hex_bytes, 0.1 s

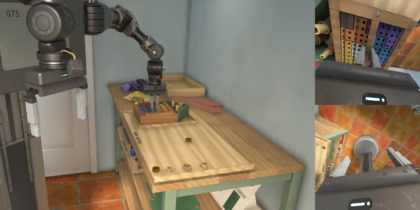R -203 246 580, 0 100 0, -56 0 -83, 110. L -1 504 1427, 0 100 0, -97 0 -26, 15. Base. Camera 593, 1 33 94, 100 -3 0

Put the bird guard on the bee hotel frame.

800800800800800800000800800800800800800BA1800800800
